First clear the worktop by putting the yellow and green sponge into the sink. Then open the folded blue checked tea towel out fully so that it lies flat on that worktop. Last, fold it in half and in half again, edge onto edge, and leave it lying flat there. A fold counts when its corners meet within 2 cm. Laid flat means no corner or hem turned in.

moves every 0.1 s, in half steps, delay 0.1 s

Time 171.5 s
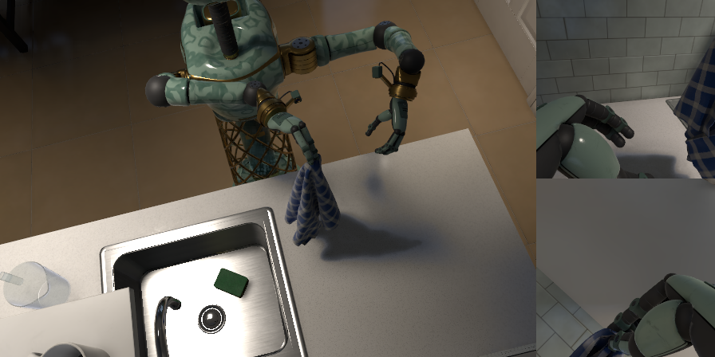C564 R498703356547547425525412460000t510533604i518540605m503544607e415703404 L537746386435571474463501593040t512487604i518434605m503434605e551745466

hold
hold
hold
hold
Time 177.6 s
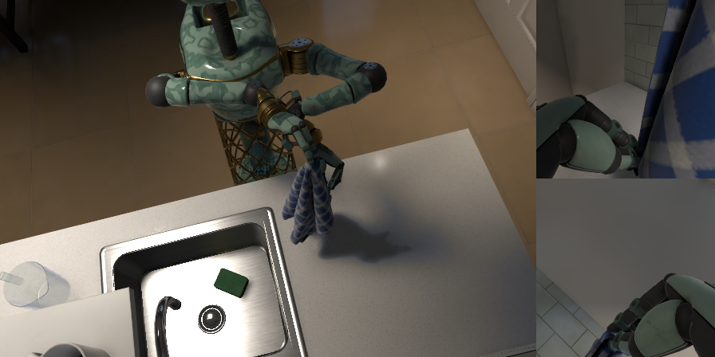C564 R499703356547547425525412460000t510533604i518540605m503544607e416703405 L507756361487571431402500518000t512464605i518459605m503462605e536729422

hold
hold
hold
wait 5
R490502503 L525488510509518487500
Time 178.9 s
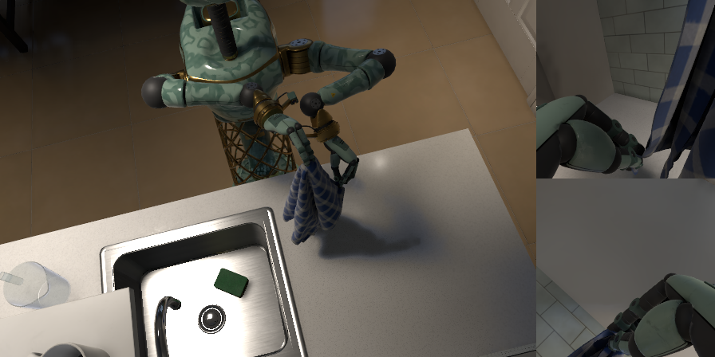C564 R496704356547547425525412460000t510533604i518540605m503544607e414703404 L516752363484580442409510540000t511464605i519459605m503462605e544729434

R479504497 L544440509514538461500
R479504497 L536434505513536457500
R480506501 L535430505513534455500
R480506501500502500500 L531426506509532456500e497488503
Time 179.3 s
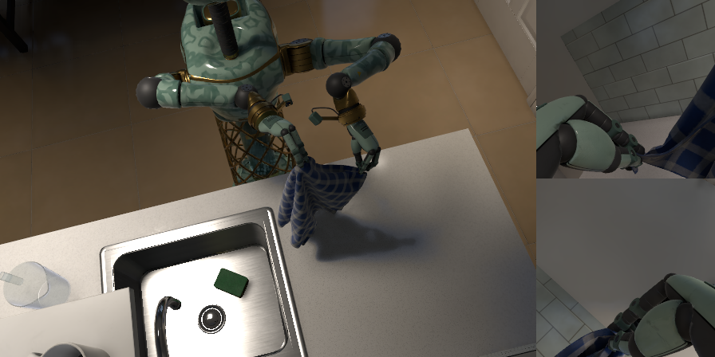C564 R493705356547547425525412460000t510533604i518540605m503544607e410702403 L528740366493590457430527567000t511463605i518460605m503462605e546728442

R482506503501504502500 L526424505503530456500
R484506502502506501500 L518422504496526455500
R486506502502508501500 L511418503490522455500
R484506500502510501500 L506418500488520456500
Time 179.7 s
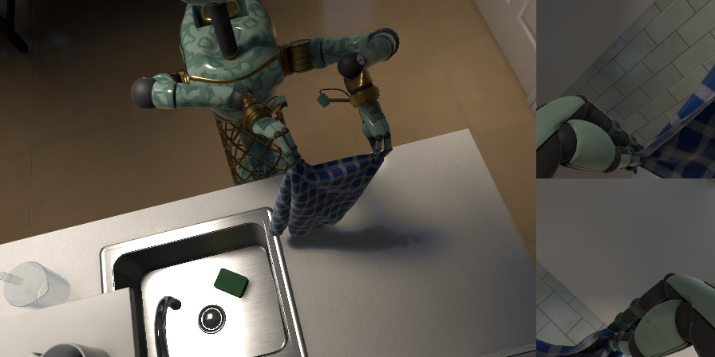C564 R489707356544548424524412459000t510533604i518540605m503544607e408702404 L535723366514590459459543580000t511462605i518460605m503462605e545724443

R484508500505510503500 L506424500489518459500
R488506501502506501500 L502454501493512475500
L499486502495504491500
hold
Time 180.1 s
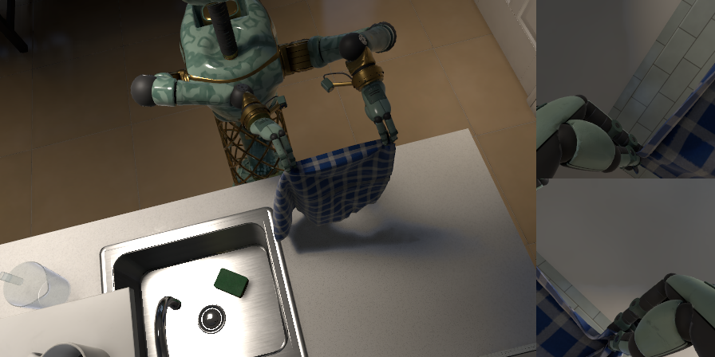C564 R487708355539550423523413455000t510533604i518540605m503544607e408701405 L537708366531581450483557581000t511462605i519459605m503462605e543720443

hold
hold
hold
R495498503
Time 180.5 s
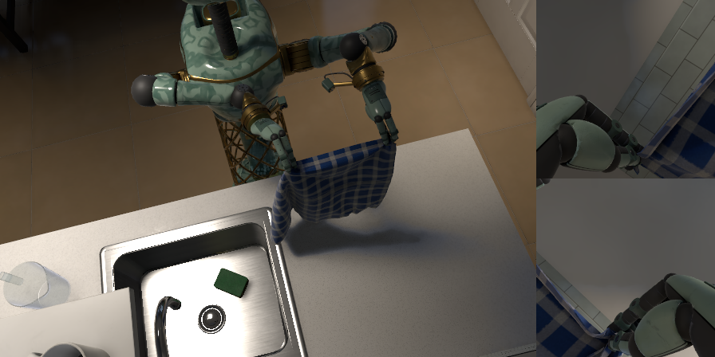C564 R487708355539550423523413455000t510533604i518540605m503544607e408701405 L537707366532580449484558580000t511462605i519459605m503462605e543720444

R494498502
R494498502
hold
hold
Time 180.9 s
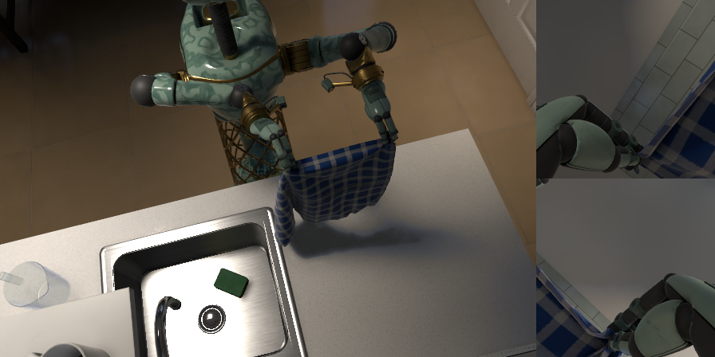C564 R487708355539550423523413455000t510533604i518540605m503544607e408701405 L537707366532580449484558580000t511462605i519459605m503462605e543720444

hold
hold
hold
hold
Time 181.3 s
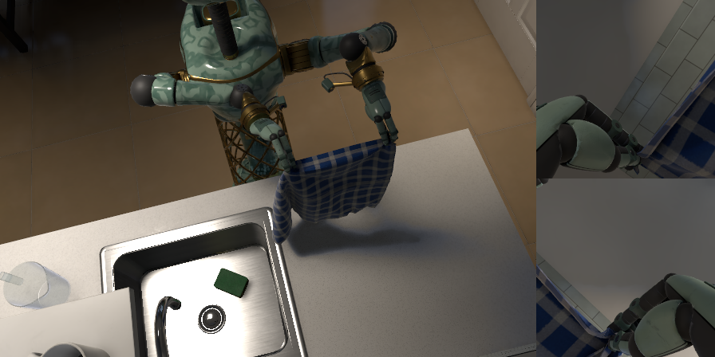C564 R487708355539550423523413455000t510533604i518540605m503544607e408701405 L537707366532580449484558580000t511462605i519459605m503462605e543720444

hold
hold
hold
hold
